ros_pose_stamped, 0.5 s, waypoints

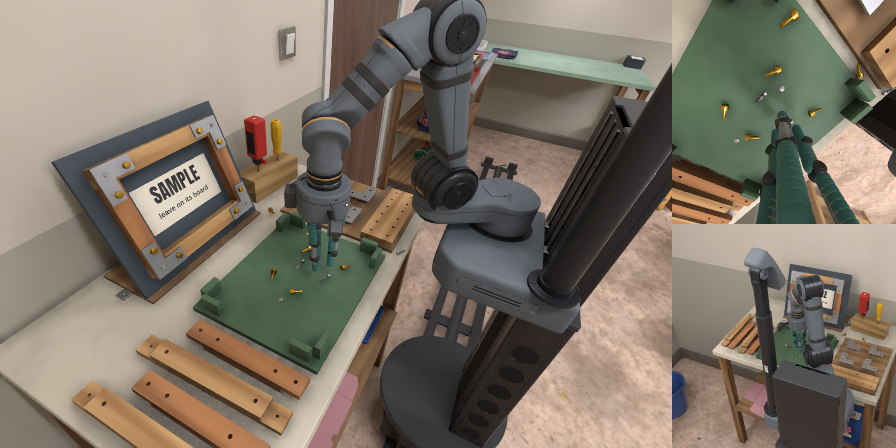R 373 262 48, -1 -2 -100, -9 -100 2, 24. Base. Camera 125 755 582, 32 -72 -62, -89 -45 7
pose: {position: {x: 0.3727, y: 0.2621, z: 0.0476}, orientation: {x: 0.999, y: -0.048, z: -0.003, w: 0.008}}
gripper: {position: 0.0238}
base: {forward: 0.0000, left: 0.0000, turn_left: 0.000}

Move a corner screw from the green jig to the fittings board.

pose: {position: {x: 0.3643, y: 0.2584, z: 0.0708}, orientation: {x: 0.930, y: -0.364, z: -0.004, w: 0.040}}
gripper: {position: 0.0208}
